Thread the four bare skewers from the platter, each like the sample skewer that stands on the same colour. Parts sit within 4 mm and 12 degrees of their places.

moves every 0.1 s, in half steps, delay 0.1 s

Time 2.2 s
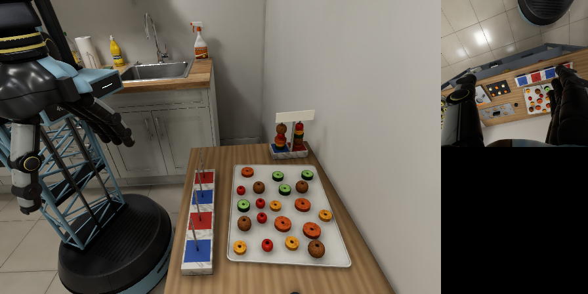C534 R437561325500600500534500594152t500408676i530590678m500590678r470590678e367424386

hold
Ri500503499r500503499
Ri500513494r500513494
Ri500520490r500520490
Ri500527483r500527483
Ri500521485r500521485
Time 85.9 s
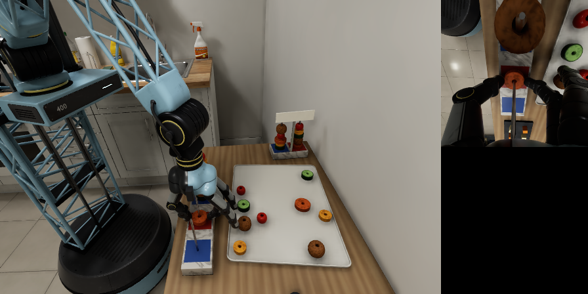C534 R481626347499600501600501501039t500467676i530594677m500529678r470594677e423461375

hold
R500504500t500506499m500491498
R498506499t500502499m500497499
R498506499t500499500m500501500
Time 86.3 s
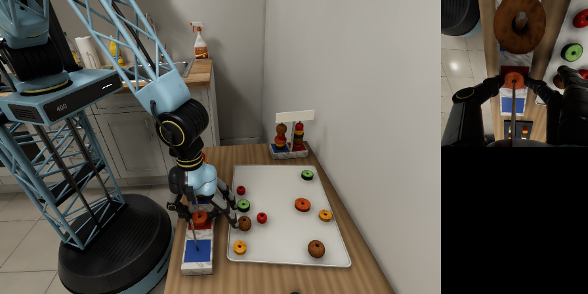C534 R481626347500600500600500501039t500467676i530594677m500530678r470594677e423461375

hold
R500498500t500499500
R500494500t500499500m500501500
R500480500t500497500m500503500
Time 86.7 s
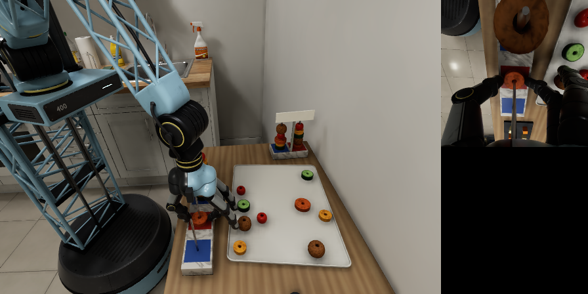C534 R481626347500600500600500501042t500465676i530594677m500531678r470594677e423461375

R500462500t500493500i500510495m500508500r500510495
R500430500i500519490r500517491
R500404500i500523486r500519489
R502390501500502500500r500516489
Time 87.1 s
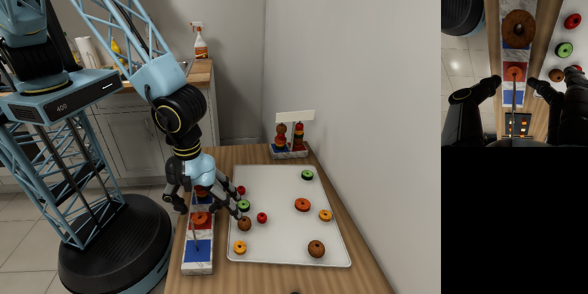C534 R481612347500600500600500501055t500460676i530612667m500538678r470610669e417452378

R506392502500508500500i500509492r500512490
R527412499502520501500i500507494r500510492
R551438495502532501500i500506495
R568474495502538501500r500503497
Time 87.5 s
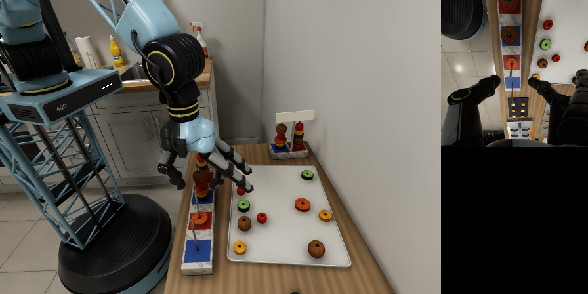C534 R486593346500600500599500487057t500459676i530623658m500539678r470624658e412444385

R574500497500540500500
R572522497499540502500r500501499
R564534497500540500500r500505496e555546500
R553548497498538499500r500505496e550548497
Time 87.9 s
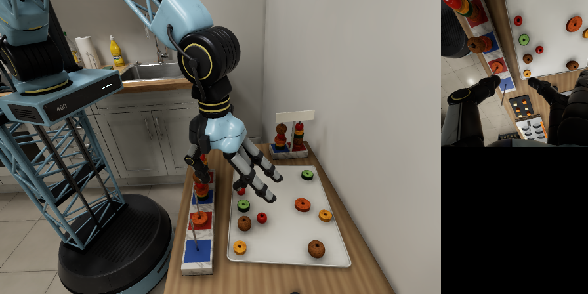C534 R502598345500600501589501455057t500459676i530625657m500539678r470624658e423453387

R544556495498538499500r500502498
R534564499498538499500
R527570499498538499500r500501499
R517574499499538497500
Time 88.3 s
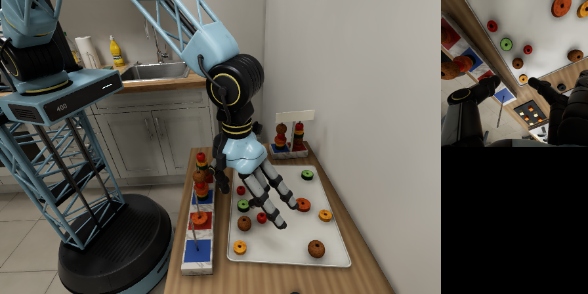C534 R509612345499600500573501432057t500459676i530625657m500539678r470623659e434464387

R513574499499536497500
R506560499498528499500
R502542501498518499500
R500518500
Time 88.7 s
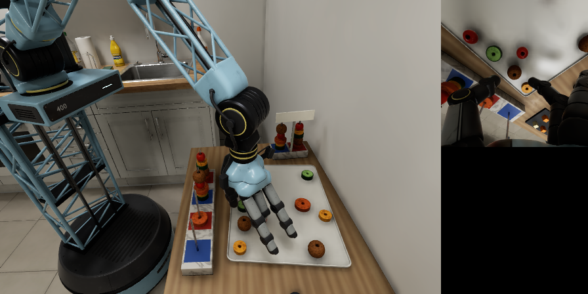C534 R511622345500600500560500420057t500459676i530625657m500539678r470623658e440472387

R500506500
R500500500500500500500
R499500502
R500504500t500502500m500498500
R500524500t500505500m500495500
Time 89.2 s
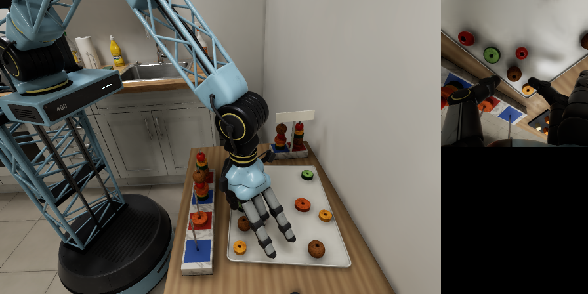C534 R511623345500600500559500419057t500459676i530625657m500539678r470623658e441473387

R500546500t500509500m500492500
R499546502t500511500m500490500
R502530501t500512500m500489500
R499512502t500501500m500498500r500501499
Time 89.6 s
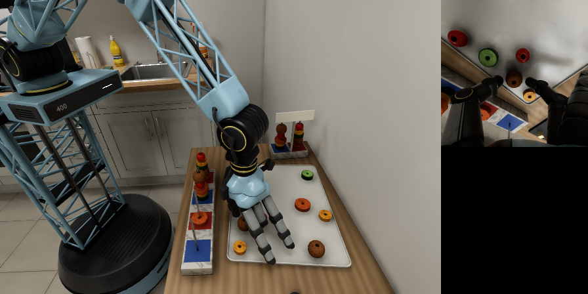C534 R511631345500600500559500419039t500468676i530625657m500530678r470623658e443478386

Rt500504499i500498501m500494498r500499500
Rt500506498i500495505m500490497r500496503
R500496500t500508498i500493506m500488497r500493506
R500480500500496500500t500508498i500492506r500494505
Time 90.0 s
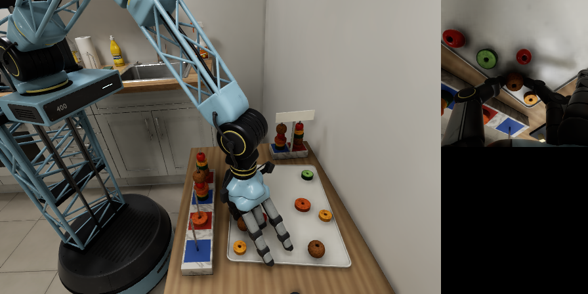C534 R510632345500600500559500419032t500471676i530621660m500526677r470617664e443478386

R498458499500488500500i500492506r500495504
R491432499500476500500i500492506r500495503
R483416501500466500500i500492505m500489497r500496503
R476412501500462500500i500492505
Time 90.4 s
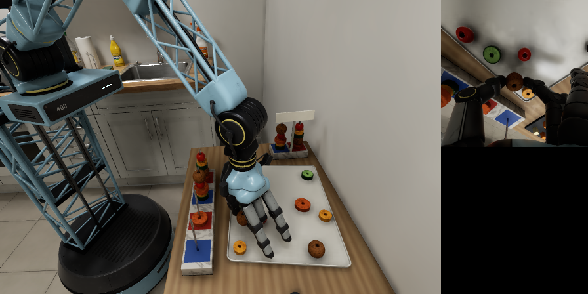C534 R509619345500600500571500430032t500471676i530610669m500526678r470607671e438469386

R467418502502462501500i500492505r500501499
R462426503502462501500i500492504
R456430502502460501500
R448434502502460501500
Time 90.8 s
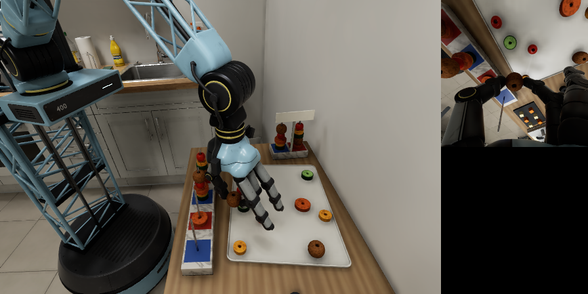C534 R501603346501600500588499453031t500471676i530600674m500526678r470603673e426455386

R441440502502462501500i500495502
R433448503502462501500
R426460506502462501500
R435484505499470502500
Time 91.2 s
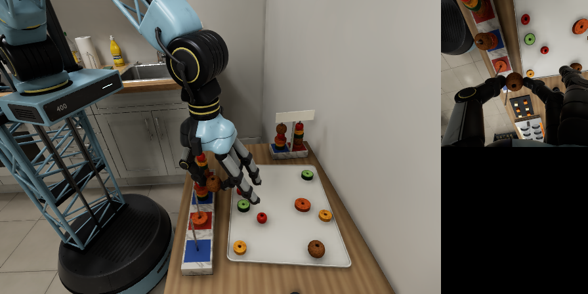C534 R489593347501600500597499477031t500471676i530595676m500526678r470603674e412444386

R455506503501480503500
R478512500502490501500
hold
R497500501
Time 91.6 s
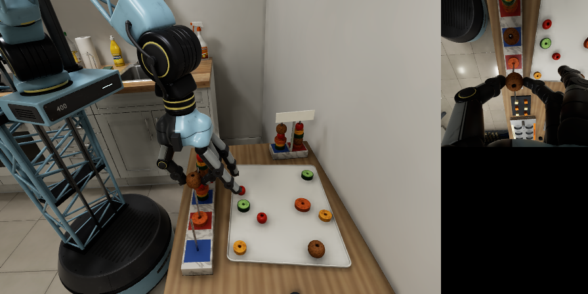C534 R481593347501600500600499490031t500471676i530595676m500526678r470603674e408442385

hold
hold
hold
R500502500
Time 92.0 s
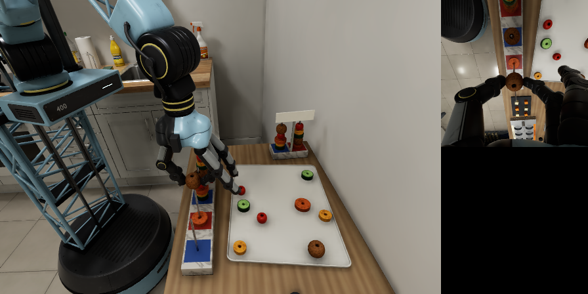C534 R481593347500600500599500490031t500471676i530595676m500526678r470603674e408442385

R500508500
R498518499
R498528499
R500546500
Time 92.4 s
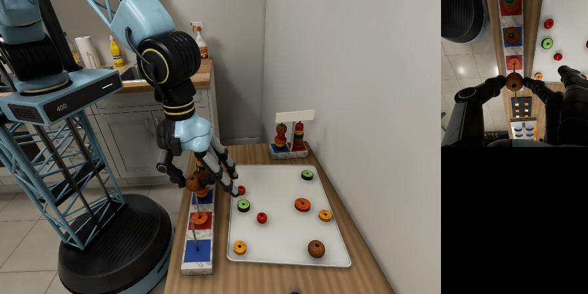C534 R480597347500600501599500490031t500471676i530595676m500526678r470603674e410444383

R500564500
R499582502
R500586500
R500576500
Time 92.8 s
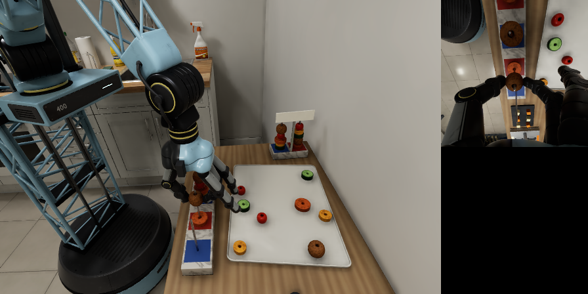C534 R481615347500600501599500490031t500471676i530595676m500526678r470603674e417453379

R500560500
R499532502
R499510502
hold
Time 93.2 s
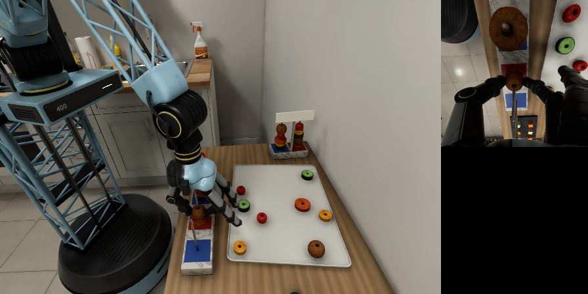C534 R481621347500600501599500490031t500471676i530595676m500526678r470603674e421458377

hold
R500504500t500506499m500492498r500504498
R500506500t500502499m500497499r500502499
R500506500t500499500m500501500r500499500
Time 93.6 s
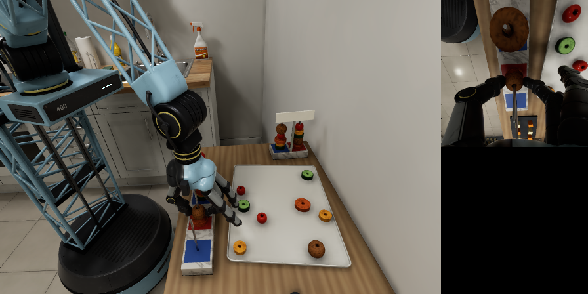C534 R481622347500600500599500490032t500471676i530595676m500526678r470605672e421458377

Rr500498501
R500498500t500499500
R500494500t500499500m500501500r500497502
R500478500t500497500i500504498m500503500r500501500
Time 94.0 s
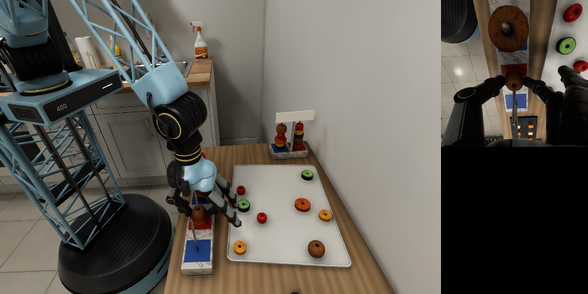C534 R481622347500600500599500490035t500469676i530595676m500528678r470602674e421458377

R500456500t500492500i500512494m500507500r500510494
R500422500t500490500i500520489m500510500
R500400500500498500500i500520488r500515489
R509392504500484500500i500516489r500510493
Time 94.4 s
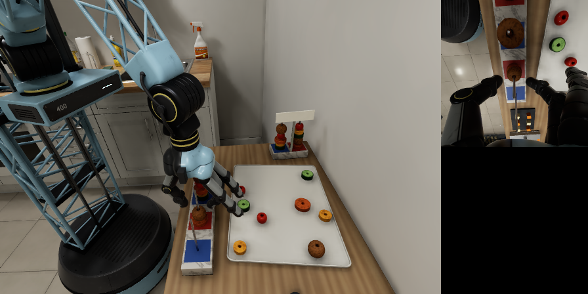C534 R481607347501600500600499490053t500461676i530614666m500537678r470610669e415449381

R523400513501468503500i500509492
R543426522501460503500i500505495r500510491
R563458532502460501500i500505496r500506495
R572496536502460501500i500505496r500507494
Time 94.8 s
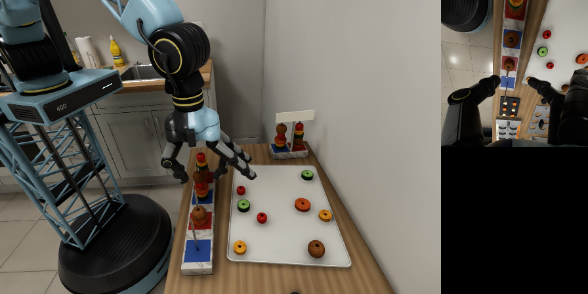C534 R491590352500600500598500520056t500459676i530620661m500539678r470622659e410443385

R571528535500460500500
R563552532500460500500i500503497e545550479
R553562528500462500500
R545570523500462500500
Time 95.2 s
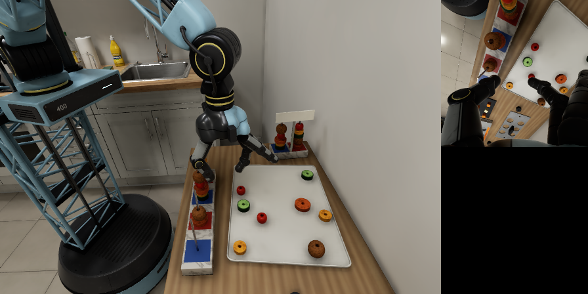C534 R502600358499600500590501544056t500459676i530624658m500539678r470625657e420453381

R541576522499460497500i500501499
R533584519499460497500
R526586515501464498500
R519574511501472498500
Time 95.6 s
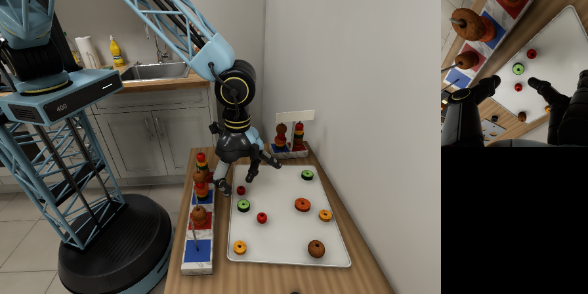C534 R510617362499600501574500568056t500459676i530624657m500539678r470625657e429467376

R511554505498480499500
R505526503498490499500
R502508501499496497500
hold
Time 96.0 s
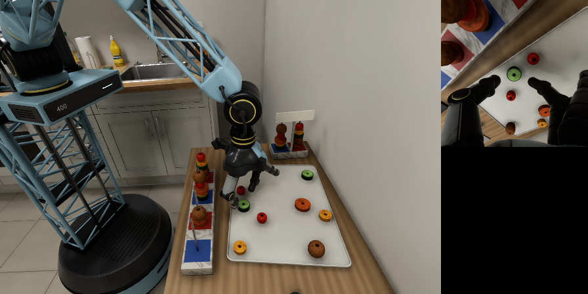C534 R512624363500600500567500575056t500459676i530624657m500539678r470625657e433472375

hold
R500524500t500502500m500498500
R498546499t500505500m500495500
R498548499t500509500m500492500
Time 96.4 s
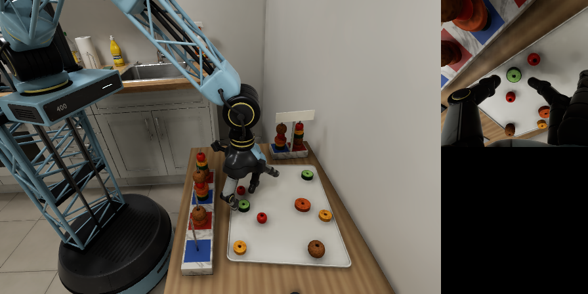C534 R511629362500600500567500575053t500461676i530624657m500537678r470625657e434475374

R500530500t500511500m500490500
R497516501t500512500m500489500
R500508500t500502500m500498500
R500506500t500504499i500497503m500494498r500498502
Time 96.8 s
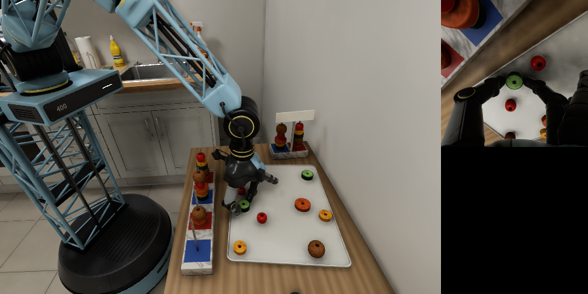C534 R511633362500600500567500575034t500470676i530624657m500527678r470625657e436478374

R500502500t500507498i500493506m500490497r500494505
R500484500500506500500t500508498m500489497r500491508
R498458499500512500500t500508498i500492506r500492507
R491426496500522500500i500492506m500489497r500492506
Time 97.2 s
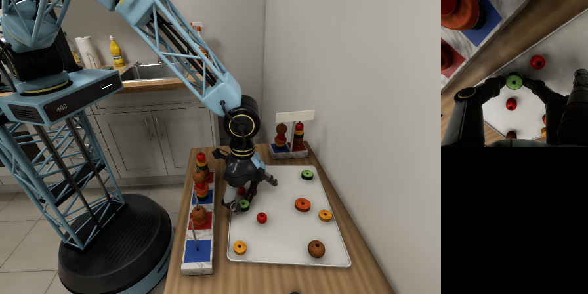C534 R511629362500600499570501572032t500471676i530617663m500526677r470617664e435475376

R482408491500534500500i500492506r500492506
R476406486500538500500i500492505
R469414485502540501500i500492505
R463422480502540501500i500492505r500499500
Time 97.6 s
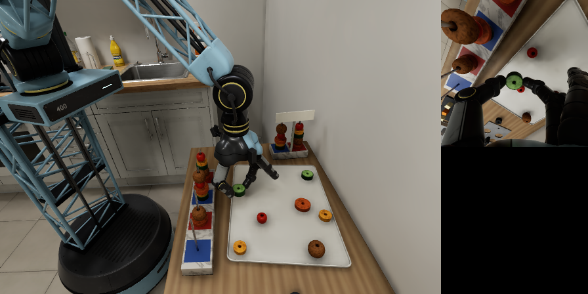C534 R506610360500600500586500551032t500471676i530607670m500526677r470609670e426460380

R456426476502540501500i500492505
R448432473502538501500
R441440470502538501500i500497501r500495503
R431458464502540501500r500493504
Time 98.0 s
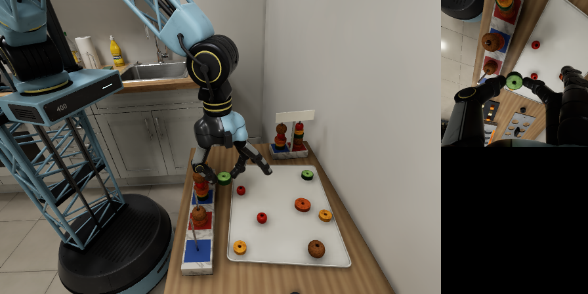C534 R495596354501600500597499524032t500471676i530599675m500526677r470607671e416448383

R424474459499538502500i500499500
R434494466499530502500i500497501
R451506477502520501500i500496502r500497501
R476508486502510501500
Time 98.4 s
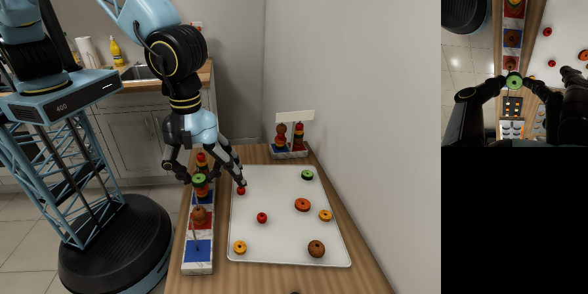C534 R481594347501600501600499501032t500471676i530596676m500526677r470599675e408443384

Ri500498501r500497501
R499500502499500502500r500496501
hold
hold
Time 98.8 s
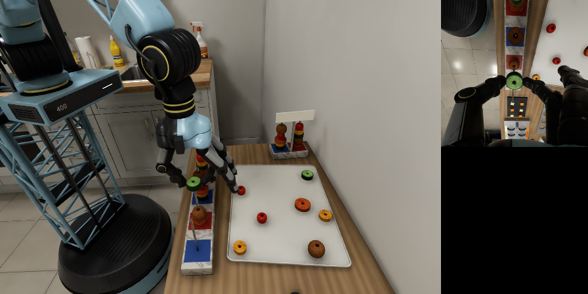C534 R481594347500600500600500500032t500471676i530595676m500526677r470595676e408443384

R500504500
R499510502
R499518502
R500526500
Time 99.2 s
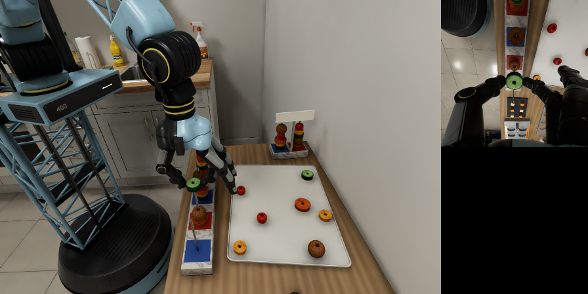C534 R480596347500600500600500500032t500471676i530595676m500526677r470594676e409444383

R500550500
R500572500
R500576500e530542472
R500562500
